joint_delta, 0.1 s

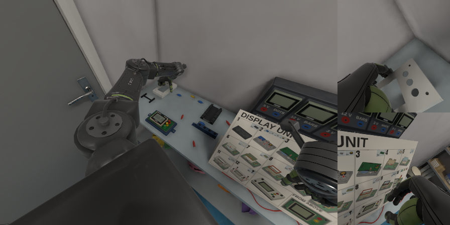R joints 109 24 -107 124 75 -100 139, 404 -101 202, 0 0 -100, 76 -65 0, 19, tips 15 30 124, 24 64 125, 6 64 125, -10 41 66, -22 39 59. L joints 81 59 -104 52 61 -78 106, 480 654 66, -1 2 -100, 23 -97 -3, 94, tips 14 8 124, 24 -101 125, 6 -101 126, -10 -42 56, -22 -41 51. Torso joints 431. Base. Head 53 49. Camera 71 65 597, 39 53 -75, 80 -60 0

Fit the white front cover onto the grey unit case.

R500500500500500500500499t500500500i500500500r500500500l500500499 L536576465662466509516485t501480502i499512502m500509500r500500500l500500500 B500500500 E499500
